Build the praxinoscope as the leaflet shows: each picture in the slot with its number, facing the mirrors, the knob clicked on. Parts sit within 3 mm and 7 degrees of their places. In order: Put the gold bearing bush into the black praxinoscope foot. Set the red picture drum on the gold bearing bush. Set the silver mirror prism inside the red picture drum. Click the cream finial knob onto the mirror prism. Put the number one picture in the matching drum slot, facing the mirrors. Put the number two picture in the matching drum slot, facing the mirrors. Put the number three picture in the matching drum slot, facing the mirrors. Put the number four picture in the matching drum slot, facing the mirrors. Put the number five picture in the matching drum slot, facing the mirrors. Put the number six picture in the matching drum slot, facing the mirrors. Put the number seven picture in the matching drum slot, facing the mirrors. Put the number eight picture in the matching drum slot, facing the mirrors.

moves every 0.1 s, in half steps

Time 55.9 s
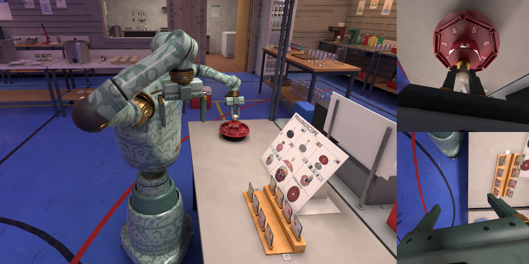C526 R490577426501600500596499528110e432559401 L558648605507593465598500521028e496585665

L500512500
L501516502
L501518502
L501518502
hold
L501512502
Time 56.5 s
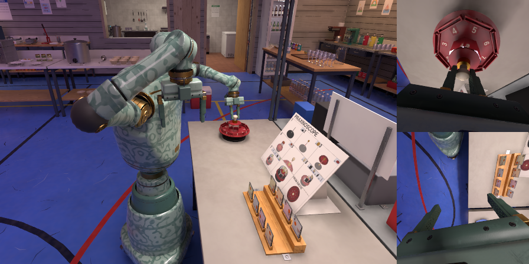C526 R489577426501600500596499528110e432559401 L558648605508593464598500521028e496585665

L501506502
hold
hold
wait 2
L501500502
L501496502
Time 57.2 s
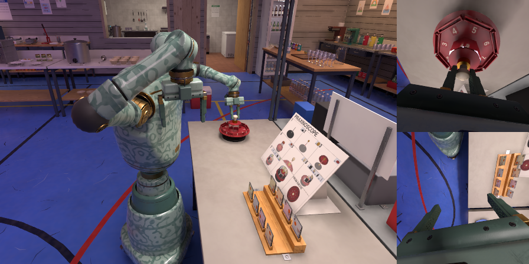C526 R490577426501600500596499528110e432559401 L558648605507593464598500520028e496585665

hold
hold
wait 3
L501496502500500500520
L501498502
hold
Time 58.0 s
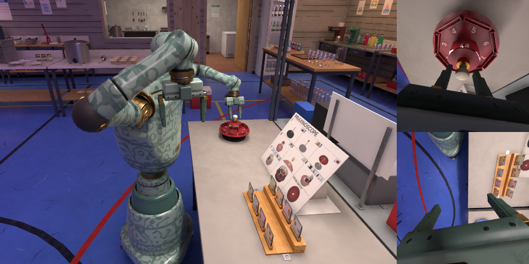C526 R490577426501600500596499528110e432559401 L558648605507593465598500521048e496585665

hold
hold
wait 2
L499480498
L499456498
L498428501
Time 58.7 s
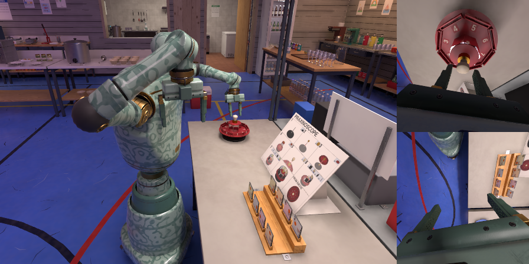C526 R490577426501600500596500528110e432559401 L558641605507593465598500521048e495584666

L498410496500504500500
L501418482503524501500
L502440466504544500482
L506474456506558499500
L507502451508564499500
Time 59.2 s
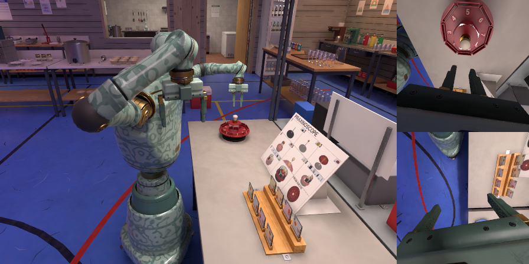C526 R490577426501600500596500528110e432559401 L559626598496595468599499487030e504585662

L507514451508566499500
L507516453507566497500
L509516452507566497500e567508455
L509516452506566495500
L509514452506566493500
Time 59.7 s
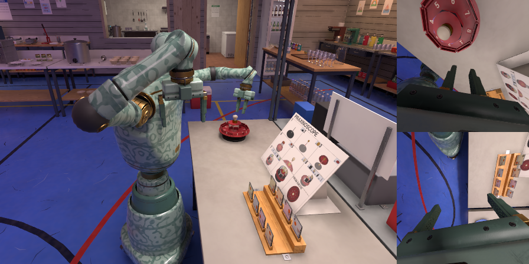C526 R490577426501600500596499528110e432559401 L561631585483597482572500431030e523588650

L510514454506566493500
L510514454505566491500
L512516453503566492500
L512514453503564492500
L512514453500564491500
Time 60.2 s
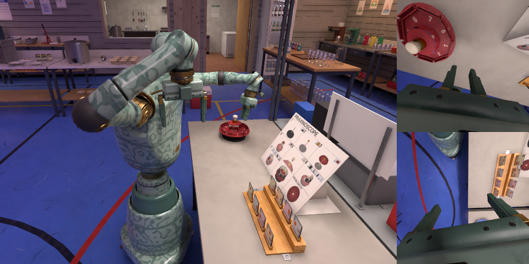C526 R490577426501600500596500528110e432559401 L565635572482598497518500402030e536592635

L511514451500566491500
L514516452500566491500
L516514451498566490500
L513514450496564491500
L513514450496564491500
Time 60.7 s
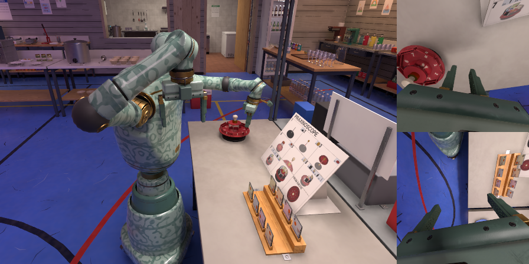C526 R490577426501600500596500528110e432559401 L569639558490599505457500410030e543598621

L515516450496566491500
L515514450494566492500
L514514448493564494500
L513514450493564494500
L512514453493560494500
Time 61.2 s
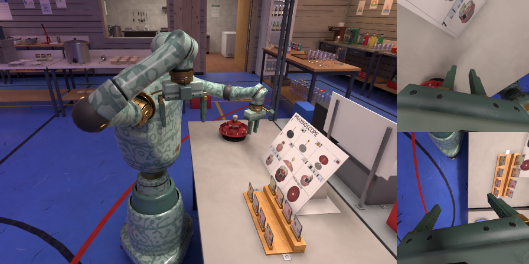C526 R490577426501600500596500528110e432559401 L573643545498600503413500451030e545607607

L510510458493550494500
L506508469494538496500
L504506480497526497500e500506485
L503502488497516499500e501496493
hold
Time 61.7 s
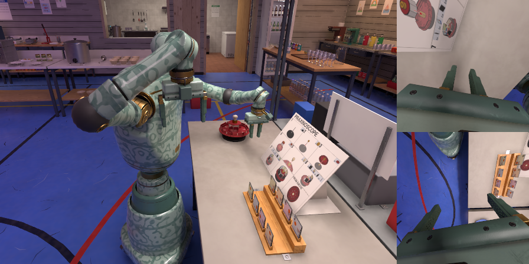C526 R490577426501600500596500528110e432559401 L574645538500600500403500477030e545611601

L499500498500502500500
hold
hold
hold
B502495499
B506487496
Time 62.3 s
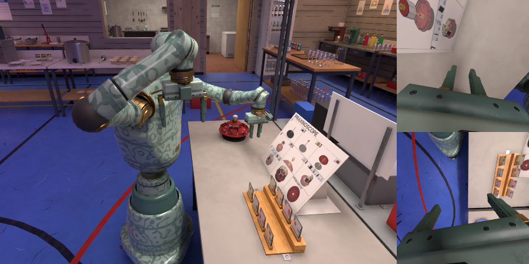C526 R490577426501600500596500528110e432559400 L574645537500600500403500477030e545611599

L498498496500500500500 B510477493
B514468490
B518461488
L499500498 B521454487
B523448485
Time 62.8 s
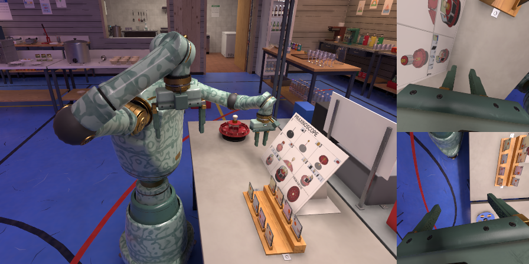C526 R488577404501600499597500524110e430559380 L577645512500600500402500481030e550611575

B524446484
B525443483
B524443483
B524445483
B523448484
